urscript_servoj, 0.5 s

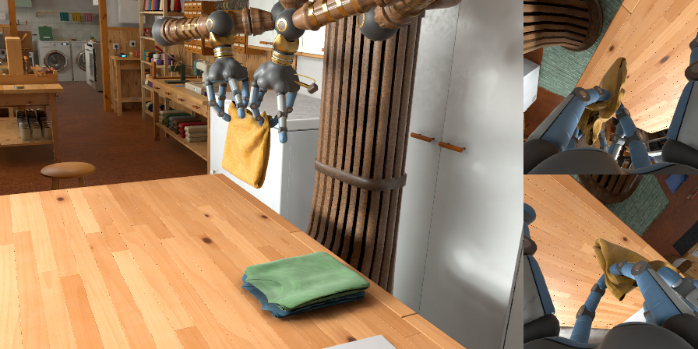R joints 33 81 -89 129 84 -82 21, 469 32 1147, -3 24 -97, 27 94 22, 195, tips 0 -142 158, 12 -1 176, 0 120 173, -12 1 175. L joints 69 105 -101 143 93 -55 -35, 446 194 1157, 4 -28 -96, 29 92 -25, 195, tips 0 151 152, 13 -1 178, 0 -121 173, -10 1 176. Torso joints 473. Base. Camera 1270 1437 1440, -52 -80 -28, -84 54 3
servoj([0.5793, 1.4209, -1.5596, 2.2574, 1.4652, -1.4333, 0.3650]) # right
rq_move(0) # right
set_thumb([0.000, -0.142, 0.158]) # right
set_index([0.012, -0.001, 0.176]) # right
set_middle([0.000, 0.120, 0.173]) # right
set_ring([-0.012, 0.001, 0.175]) # right
servoj([1.2093, 1.8394, -1.7585, 2.5035, 1.6311, -0.9645, -0.6129]) # left
rq_move(0) # left
set_thumb([0.000, 0.151, 0.152]) # left
set_index([0.013, -0.001, 0.178]) # left
set_middle([0.000, -0.121, 0.173]) # left
set_ring([-0.010, 0.001, 0.176]) # left
set_torso([0.473])
set_base([0.000, 0.000, 0.0000])

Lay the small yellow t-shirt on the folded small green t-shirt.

set_index([-0.001, 0.000, 0.168]) # right
set_ring([0.000, 0.000, 0.168]) # right
set_index([0.000, 0.000, 0.170]) # left
set_ring([0.003, 0.000, 0.168]) # left
set_base([0.001, 0.023, 0.0017])
